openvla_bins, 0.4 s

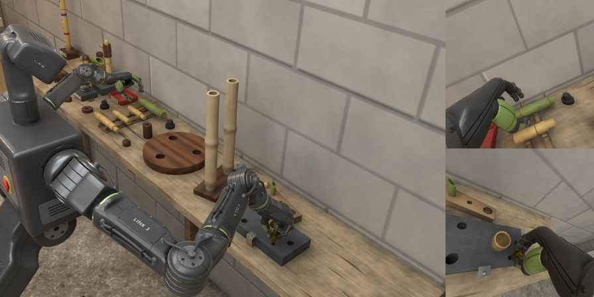R 144 236 1320, -3 85 53, 98 -7 18, 9, tips 15 35 124, 24 60 125, 6 58 125, -10 43 55, -22 42 51. L -358 -223 1944, 51 69 51, -67 69 -26, 42, tips 16 -18 124, 23 -75 126, 6 -75 125, -10 -40 66, -21 -39 59. Base. Camera 971, 4 -85 -53

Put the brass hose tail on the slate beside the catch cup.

127 132 131 130 130 126 0 128 128 128 128 128 128 128 128 128 128 128 128 128 128 128 128 128 128 128 128 128 113 128 128 128 128 128 128 128 128 128 128 128 128 128 128 128 128 128 128
